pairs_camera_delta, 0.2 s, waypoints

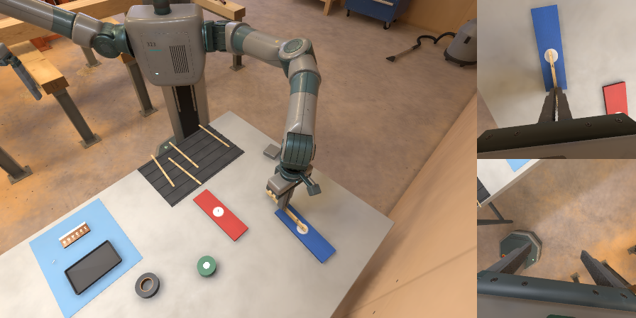R -723 -203 841, 0 63 77, -100 6 -5, 128. L 141 141 821, 0 63 77, -79 47 -39, 6. Base. Camera 1608, 0 -63 -77

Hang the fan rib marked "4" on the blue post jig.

R: rotation rx=-0.1 ry=+0.0 rz=+0.0 | L: position x=-1 y=+2 z=-1 grip=-1 | base forward=+0 left=+0 turn_left=+0.0
